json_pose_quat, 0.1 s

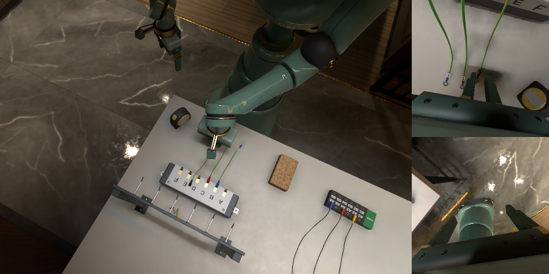R 390 -132 74, 0 0 -100, 0 -100 0, 110. L 421 230 42, -1 0 -100, 52 -86 0, 20. Base. Camera 610 431 802, -21 -29 -93, -85 53 3
{"right": {"position": [0.390, -0.132, 0.074], "rotation": [0.000, 1.000, 0.000, -0.001], "gripper": 0.110}, "left": {"position": [0.421, 0.230, 0.042], "rotation": [0.001, -0.963, -0.268, 0.003], "gripper": 0.020}, "base": [0.000, 0.000, 0.000]}

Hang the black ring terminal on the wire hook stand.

{"left": {"position": [0.421, 0.232, 0.032], "rotation": [0.001, -0.970, -0.244, 0.003]}}
